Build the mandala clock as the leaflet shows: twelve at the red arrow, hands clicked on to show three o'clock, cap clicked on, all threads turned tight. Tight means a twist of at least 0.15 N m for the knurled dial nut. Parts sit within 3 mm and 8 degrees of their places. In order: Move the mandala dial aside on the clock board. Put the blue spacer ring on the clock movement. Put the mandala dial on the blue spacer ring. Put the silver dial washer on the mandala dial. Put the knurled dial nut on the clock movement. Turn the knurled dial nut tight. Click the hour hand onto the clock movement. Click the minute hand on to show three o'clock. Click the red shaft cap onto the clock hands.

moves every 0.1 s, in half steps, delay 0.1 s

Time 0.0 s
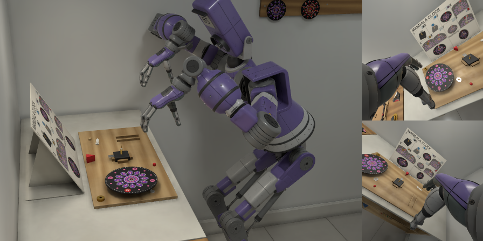C524 R482668715500600500405500470096t515488623i521606624m504606625r487607622e482631794 L489673626500600500595500530096t515512623i521394624m504394625r487393622e568666605

hold
B501502500
B505506499
B510512498
B514519498
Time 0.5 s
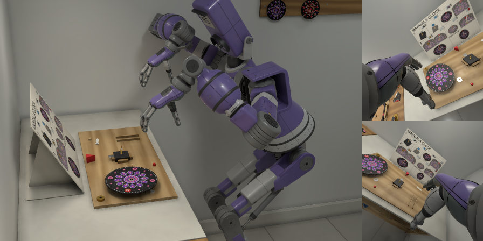C524 R482668713500600500405500470096t515488623i521606624m504606625r487607622e481631792 L488672624500600500595500530096t515512623i521394624m504394625r487393622e566666603

B518525497
B522529497
B525533496
B527535496
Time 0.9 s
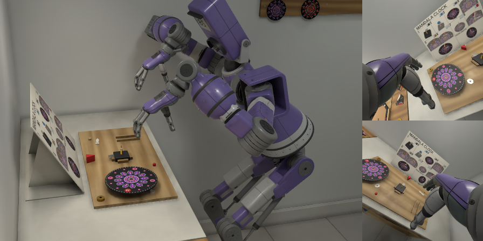C524 R477668701500600500404500471096t515488623i521606624m504606625r487607622e477631779 L482673611500600500596500529096t515512623i521394624m504394625r487393622e561666589

B528537495
B528537495
B527536495
B525533496
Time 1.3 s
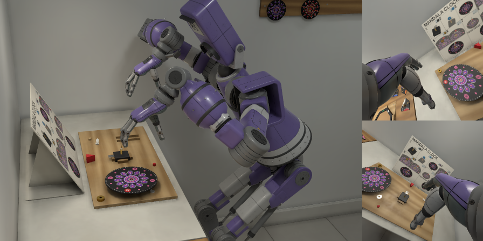C524 R470668686500600500404500472096t515488623i521606624m504606625r487607622e473631767 L475673597500600500596500528096t515512623i521394624m504394625r487393622e554666576

B522529497
B518525497
B515520497
B510514498
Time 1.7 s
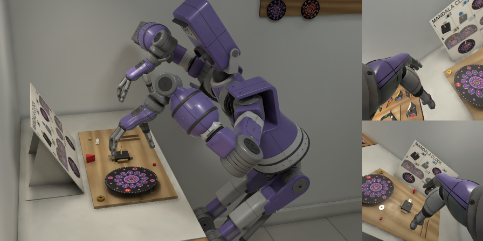C524 R465668672500600500404500473096t515488623i521606624m504606625r487607622e467631751 L468673583500600500596500527096t515512623i521394624m504394625r487393622e546666559

B506507499
hold
hold
hold
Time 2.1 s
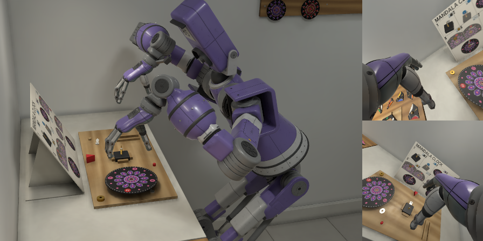C524 R464668670500600500404500473096t515488623i521606624m504606625r487607622e466631749 L467673581500600500596500527096t515512623i521394624m504394625r487393622e545666557

hold
hold
R500496500 L500496500
R502486501e491504494 L500484500e492498503
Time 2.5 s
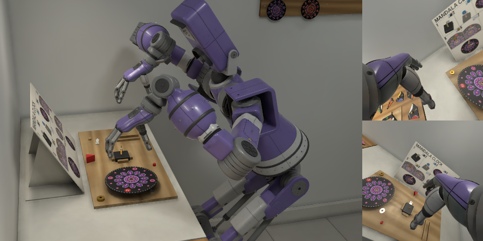C524 R464668670500600500404500473096t515488623i521606624m504606625r487607622e466631749 L467673581500600500596500527096t515512623i521394624m504394625r487393622e545666557

R502470501e487502490 L502470501e489490506
R500456500499500502500e489488489 L500456500e489476506
R500448500e495476491 L500448500499500502500e488466508
R500438500e499468491 L500438500e484462508
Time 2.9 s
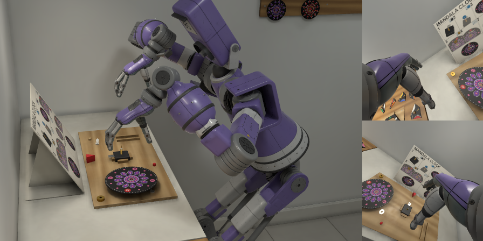C524 R464660670499600500404499473096t515488623i521606624m504606625r487607622e465630747 L467665581499600500596500527096t515512623i521394624m504394625r487393622e543664558

R500444500e501468492 L500444500e486462507
R500456500e501470496 L500456500e491466507
R500462500e501470496 L500460500e495466507
R500454500e503464497 L500452500e495460507
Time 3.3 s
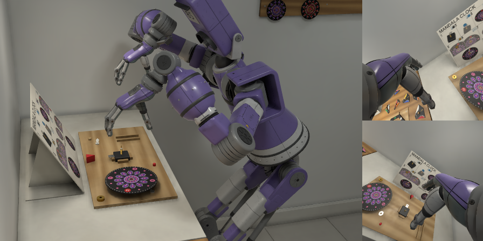C524 R464649670499600500404499473096t515488623i521606624m504606625r487607622e465622746 L467653581499600500596501527096t515512623i521394624m504394625r487393622e540655560

R500450500e505462498 L500452500e495458507
R500460500e504466500 L500460500e498464506
R500464500e503470499 L500464500e497468507
R500464500e504468500 L500464500e501466509
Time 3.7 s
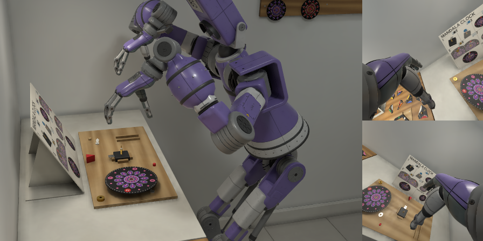C524 R464640670499600500404499473096t515488623i521606624m504606625r487607622e466616746 L467645581499600500596501527096t515512623i521394624m504394625r487393622e540648561

R498472499e506472502 L500474500e506466507
R498488499501500498500e502488501 L497488501501500498500e502482505
Re499502497 L498500499e496498505
hold
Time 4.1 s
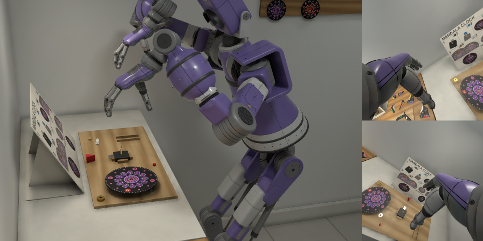C524 R464636670500600500404500473096t515488623i521606624m504606625r487607622e466611746 L467641581500600500596500527096t515512623i521394624m504394625r488393622e540643562

hold
hold
hold
R500500500 Lm500501500
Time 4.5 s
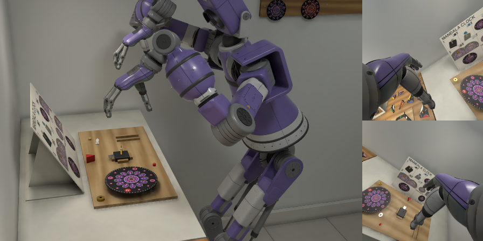C524 R464636670500600500404500473096t515488623i521606624m504606625r487607622e466611745 L467641581500600500596500527096t515512623i521394624m504394625r487393622e540643562

L500500500i498500500m500515500r500508501
Li496500500m500547485r500538496
Li495500500m501554465r502562471
Lm502539454r502551451
Li498500500m502516466r503525456
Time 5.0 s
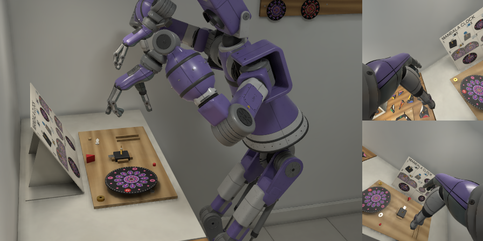C524 R464636670500600500404500473096t515488623i521606624m504606625r487607622e466612745 L467641581500600500596500527076t515512623i517395624m505448599r488449604e540643562

Lr501504475
hold
Lr500499495
Rm500499500 Lr500500498
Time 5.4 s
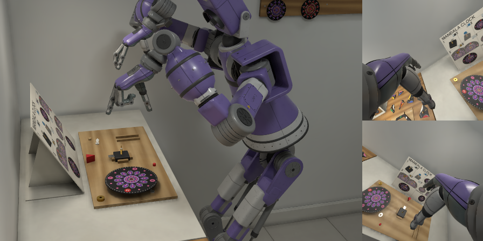C524 R464636670500600500404500473096t515488623i521606624m504606625r487607622e466611745 L467641581500600500596500527072t515512623i515394624m506457575r490460568e540643562

Ri498500500m500485500r500492501
Ri496500500m500453485r500462496
Ri495500500m501446465r502438471
Rm502461454r503449450
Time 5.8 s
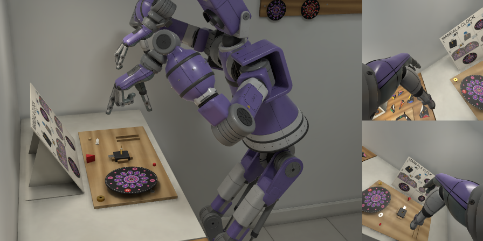C524 R464636670500600500404500473085t515488623i518605624m504570617r487578620e466611746 L467641581500600500596500527072t515512623i515394624m506457575r490460566e540643562

Ri498500500m502484466r503476456
Rr501496475
hold
Rr500500496
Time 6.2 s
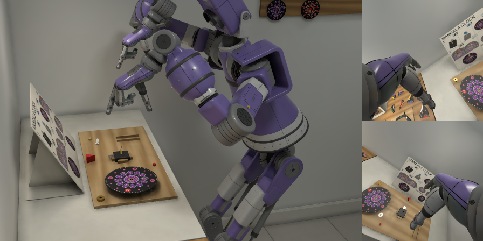C524 R464636670500600500404500473072t515488623i515605624m506544576r490540570e466611746 L467641581500600500596500527072t515512623i515394624m506457575r490460566e540643562

R501500498
R504504495497500497500
R508514490494500489500
R513524484490498481500e499512504
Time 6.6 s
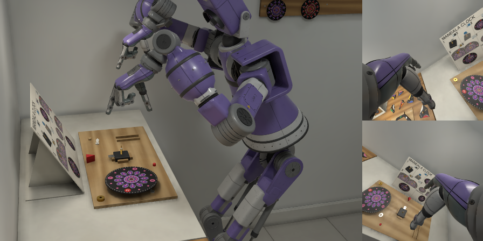C524 R464636670501600499404501473072t515488623i515606624m506543575r490540567e466612745 L467641581500600500596500527072t515512623i515394624m506457575r490460566e540643562

R520532478486500475500e498516506
R529536471483502467500e496522505
R538544464479502457500e495530507
R544542460475506449500e496532509
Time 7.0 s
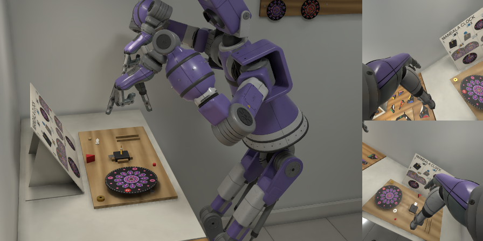C524 R469642665518598491405515473072t515488623i515606624m506543575r490540567e465615746 L467641581500600500596500527072t515512623i515394624m506457575r490460566e540643562

R552542456473510439500e496542511
R559534450469516432500e496548509
R561524449469520423500e498552510
R561510445466528413500e500556515
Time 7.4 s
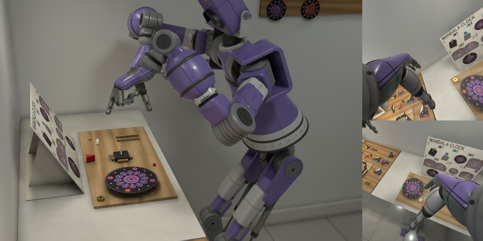C524 R483650653559574468419553473072t515488623i515606624m506543575r490540567e464626748 L467641581500600500596500527072t515512623i515394624m506457575r490460566e540643562

R555494444469534406500e502558516
R548472444469538395500e506558513
R535448445470538388500e506558511
R518424445471540380500e507558509
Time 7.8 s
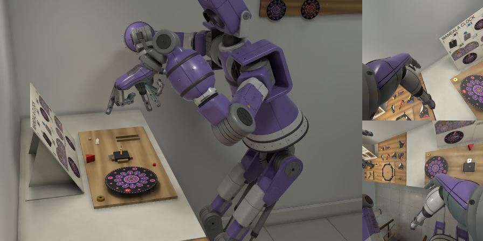C524 R495645641579513440464589472072t515488623i515606624m506543575r490540567e465637750 L467641581500600500596500527072t515512623i515394624m506457575r490460566e540643562

R493408452475540376500e507556503
R466400461478542368500e510554502
R435410469483542361500e511556500
R404432476489540357500e512554496
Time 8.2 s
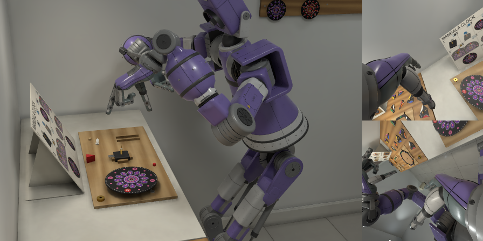C524 R492626631546451426526587459072t515488623i515606624m506543575r490540567e466645750 L467641581500600500596500527072t515512623i515394624m506457575r490460566e540643562

R381462484494538355500e515554495
R370488495496536354500e515550495
R376510504499530359500e512544496
R390528510499524368500e509534493
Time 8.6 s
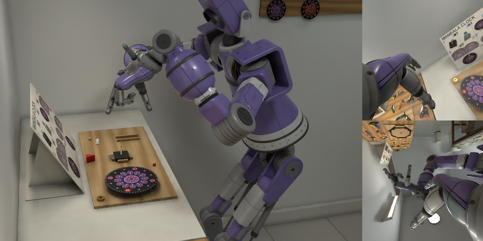C524 R466616628463442427576527440072t515488623i515606624m506543575r490540567e468655750 L467641581500600500596500527072t515512623i515394624m506457575r490460566e540643562

R407540512502518373500e509528493
R431548515500514382500e509526493
R450558517503510387500e509524495
R467572517507508393500e509522495
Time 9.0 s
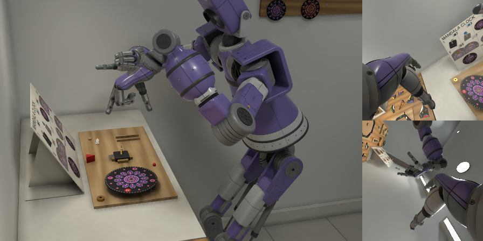C524 R444628631424507435556456430072t515488623i515606624m506543575r490540567e471662748 L467641581500600500596500527072t515512623i515394624m506457575r490460566e540643562

R478590521512510395500e509520499
R486614529519514393500e512520507
R491640544525520396500e516522515
R496652557531524402500e517520522
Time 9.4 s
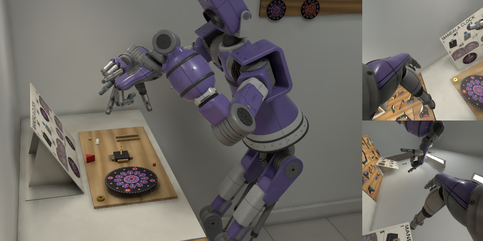C524 R441651637448565445506439421072t515488623i515606624m506543575r490540567e473666750 L467641581500600500596500527072t515512623i515394624m506457575r490460566e540643562

R502650565534526415500
R509636568534526425500
R515622569533526435500
R518596563530522447500
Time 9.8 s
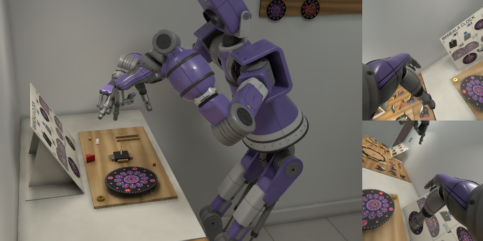C524 R443680649485593468464464414072t515488623i515606624m506543575r490540567e476669754 L467641581500600500596500527072t515512623i515394624m506457575r490460566e540643562

R519576555525518458500
R517558544520514467500
R513538531513510477500
R506518517509506489500
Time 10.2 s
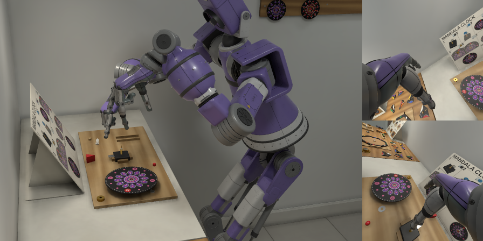C524 R448697662513598485446494416072t515488623i515606624m506543575r490540567e479670758 L467641581500600500596500527072t515512623i515394624m506457575r490460566e540643562

R502506505
hold
hold
hold
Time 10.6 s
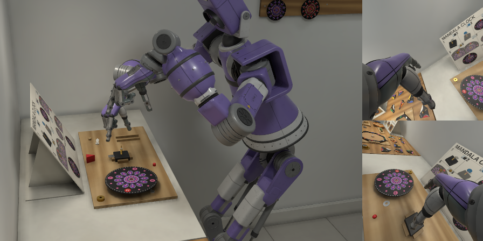C524 R449700664517598488443500418072t515488623i515606624m506543575r490540567e479670758 L467641581500600500596500527072t515512623i515394624m506457575r490460566e540643562

R497508481t500504501i500497501 L506524511502494501500t500496501i500503501e520498493
R492518460t500509502i500491502 L513552520504484501500t500491502i500509502e539506490
R488534435t500512501i500489501 L521588532506476502500t500488501i500511501e547524491
R484544418499502502500t500512500i500488499 L525608540509470504500t500488500i500512499e547536495
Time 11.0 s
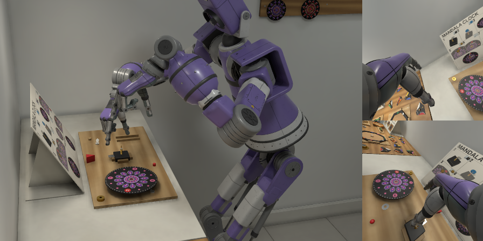C524 R447703656517598488443500418058t515497625i515596626m506543575r490540567e477672751 L469651585498600502593501536058t515503625i515404626m506457575r490460566e546645561

R484560412t500510495i500489492 L527620545509468504500t500490495i500511492e546540497
R484560416t500510489i500490488 L527618545509468504500t500490489i500510488
R488554435t500504493i500496492 L527622545509468504500t500496493i500504492
R492538456t500502494i500497494 L526620543509470506500t500498494i500503494
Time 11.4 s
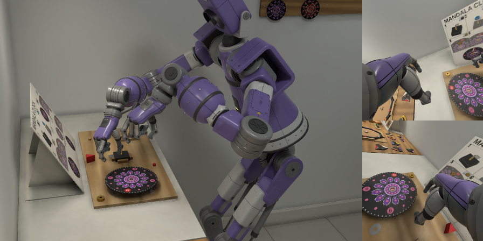C524 R444715640517598488443500418038t515510616i515583615m506543575r490540567e476677735 L474676595494600508582500557038t516490616i515417615m506457575r490460566e554654561

R496522479t500502499i500498500 L528620544509470506500t500498499i500502500
Rt500509498i500493499m500500498r500501498 L528622544509470506500t500491498i501507499m500500498r500500498
Rt500502499i500499500m500500499r500500499 L525622545506470507500t500498499i500501500m500500499r500499500
R500500500t500505499i500495498m500500498r500500498 L522618541504472506500t500495499i500505498m500500498r500500499
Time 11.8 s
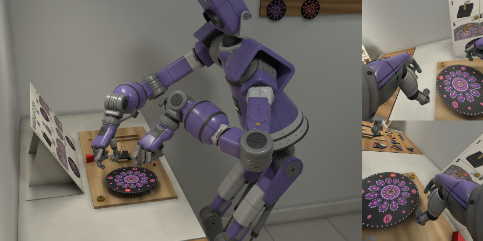C524 R443718637517598488443500418031t515515614i515578613m506543574r490540565e477678732 L479698603489599512570500572031t515485614i516422613m506457574r490460565e557663564

Rt500508498i501492497m500500497r500500497 L521600534504478506500t500492498i500508497m500500497r500500497e511554532
Rt500510498i501491497m500500497 L514572523503484503500t500490498i501509497m500500497r500500497
Rt500494497i499507500m500500502r500500502 L508538512501490503500t500506497i500493500m500500502r500500502
L503516503i499490501
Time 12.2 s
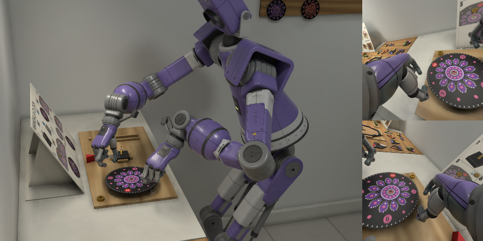C524 R443718637517598488443500418022t515521612i516573611m506543571r490540563e477678732 L483717609483598512558500582022t515479612i516427611m506457571r490460563e560676571

L500500500500500500500i499491501
Rt500497500 Lt500503500
hold
L500502500
R502508501 L502510501
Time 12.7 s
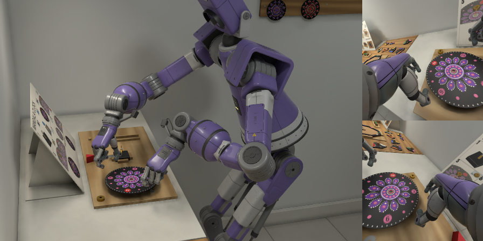C524 R443718637517598488443500418035t515512611i515581612m506543574r490540566e477678732 L483717609483598512558500582035t515488611i515419612m506457574r490460566e560676572

R501520503 L502520501
R501534503 L504532501
R502538501500502500500 L501538503
R505540498 L499540504
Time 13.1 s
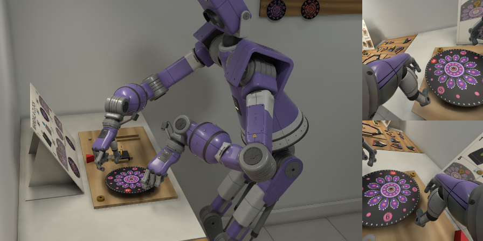C524 R444721637517598488443500418035t515512611i515581612m506543574r490540566e478679732 L483721609484598512558500581035t515488611i515419612m506457574r490460566e561677572

R506534496 L494532504
R511520494 L491520507
R515508491 L485508509
R515502491 L485500511
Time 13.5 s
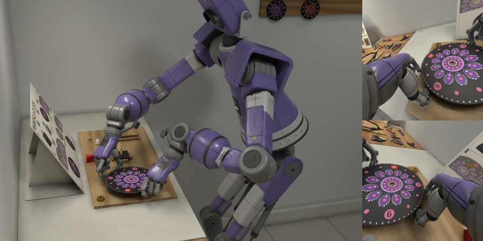C524 R445728637517598488442500419035t515512611i515581612m506543574r490540566e480682731 L482728610484598512558500582035t515488611i515419612m506457574r490460566e561680574

R512500492 L488500508
R509500493 L493500506
L496500505
R503500497
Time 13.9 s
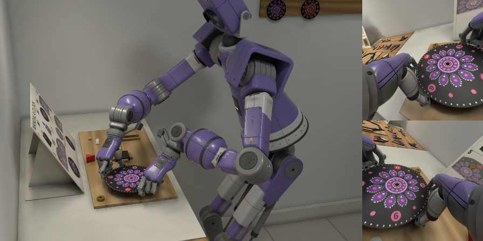C524 R447728635517598488442500419035t515512611i515581612m506543574r490540566e481683730 L480728612484598512558500582035t515488611i515418612m506457574r490460566e559682576

Lm500500501
hold
Rm500500501
R503498499 L497498501
R503496499i501499501 L497496501i500501501
R502490501 L497490503m499499501
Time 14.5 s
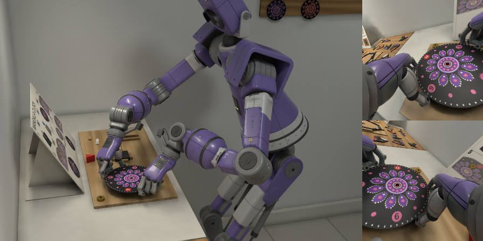C524 R448728635517598488442500419035t515512611i515582612m506543574r490540566e481683730 L480728612484598512558500582035t515488611i515418612m506457574r490460566e559682576

R502480505500500500500m499501501 L495480507499504502500
R502470512500504500500i501499500 L494470510499506502500i501501500e487492495
R503462525500508500500 L492460520500510500500i501501499e478492495
R502458542499512502500 L487454532500514500500e471496501
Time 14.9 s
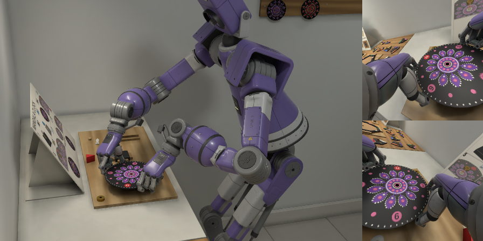C524 R447724637516598487440500420035t515512611i515582613m506544575r490540566e480682732 L479724613483598512560501580036t515488611i515419613m505456574r490460566e558682576

R504458560499516502500i501499499 L482456545500518500500t501499500
R503462572500520500500 L478462554500522500500m501500501
R505472584499524497500m501500500 L475472563500528500500
R504482592500526500500 L470480568500530500500
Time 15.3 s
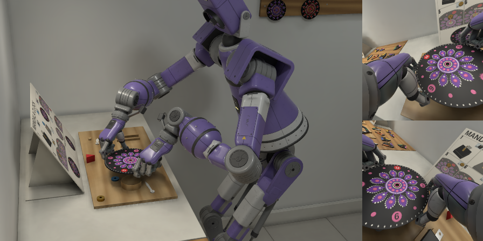C524 R447715652514598484428499431035t515512611i515581612m506544574r490540566e482681747 L475715624485598514571501570035t515488611i515419612m506456574r490460566e549682578

R506490597500528500500e528492585 L468488573500530500500
R506496597500530500500m500499500e533488584 L467494575500532500500e449510529
R508500594500528500500 L467498575499532502500e452506528
R508500592500528500500 L467498575499532502500e453506531
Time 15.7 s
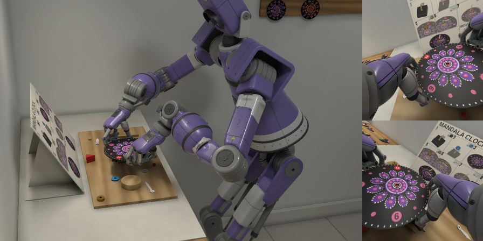C524 R448714670510598481416498445035t515512611i515581612m506544574r490540566e487680760 L470714637488598516583501555035t515488611i515419612m506456574r490460566e542685583

R508500592500528500500 L467498577502530501500e453506535
R508500592500530500500 L468498580502532501500
R509500590500530500500 L467498582500532500500m500501501
R510500588500528500500 L467500582500532500500
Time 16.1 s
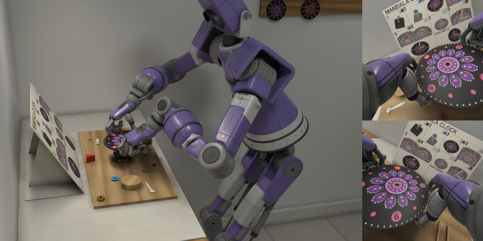C524 R449714691505598479405498467035t515512611i515581612m506543574r490540566e499674779 L462714654492598519594501533035t515488611i515419612m506456574r490460566e530686592

R509498585500528500500 L466498583502530501500
R509498585503528499500 L466498583502530501500e450494544
R509500585503528499500 L466500585500532500500m499500501e450490544
R509502584500528500500i501499501m499501501 L466500585500532500500t501499499e453490548
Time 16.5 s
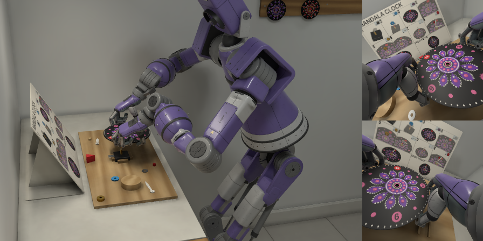C524 R450714707502598479401498485035t515512611i515581612m506543574r490540566e505667789 L456714668496598520599501516035t515488611i515419612m506457574r490460566e523686599

R509506579500528500500t501501500 L468504584502530501500e458492550
R508510570500526500500 L470510579501528503500m500499501e463492548
R509518564500524500500 L473518573501526503500t501500500i501500500
R507522559502522501500 L474522569502524501500
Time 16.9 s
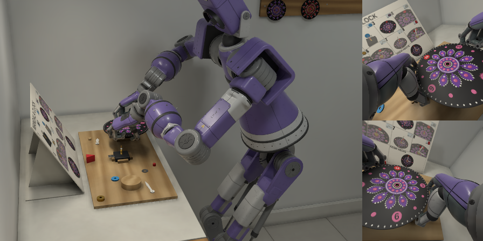C524 R452716725497598479400498507035t515513611i515582613m505544574r490540566e513652799 L449716685500598520600502494034t515487610i515419612m506457574r490460566e513684610

R506528550502518501500t501500499i501498499m501500500 L480526561500520500500
R504528538500514500500 L485528548500516500500
R503532525500508500500 L490532535502512501500m501500501
R500532515500504500500i501499500m500500501 L495534524
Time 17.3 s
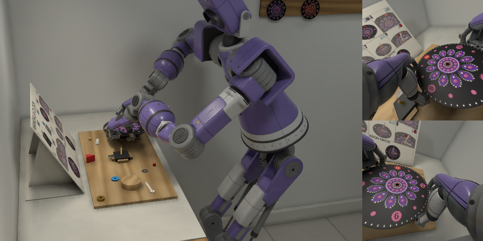C524 R453722734495598480402498518035t516513610i515581612m506544574r490540566e514648800 L446722695503598520598501482035t515487610i515419612m506456574r490460566e510684618

R502532505500502500500 L498532514
R500526500t500500501 L501526507500502500500
R501520496 L502520505t501500501
R501516496 L502514505
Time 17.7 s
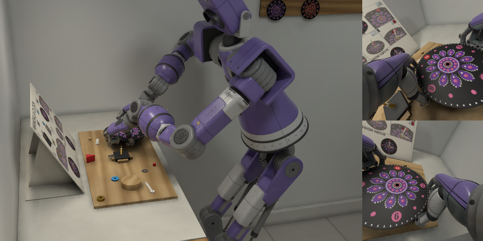C524 R453728735494598479402499519035t515512611i515581612m506544574r490540566e515651800 L445728696503598520598501481035t515488611i515419612m507457574r490460566e511685619

R499510497 L502510505
R499504497 L502506505t501500500
Lm499500501
hold
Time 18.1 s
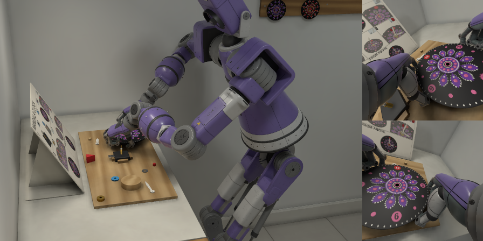C524 R453729735494598480402498519035t515512611i515581612m506544574r490540566e516653800 L445729696503598520598501481035t515488611i515419612m507457574r490460566e512686620

Li500501500
Lm500499501
hold
Ri501500500 L501498503i500500501
R501500498 Li501500500
R501500503 L500500500
R500498504 L499500497t501500499
R500498504 L500500496
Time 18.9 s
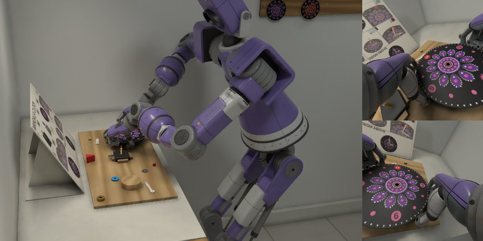C524 R453729735495598479402499519035t516513611i516581612m506544575r490540566e516652800 L445729696503598521598501481036t516488611i516419612m506456575r490460566e512686619

R500498506i500499500 L499500493i499500500m500501500
R501500509 L499500493t500499500i499500500m500501499
R501500509m500500499 L499500493e497494492
R504496512i499500500 L498498488t499500501
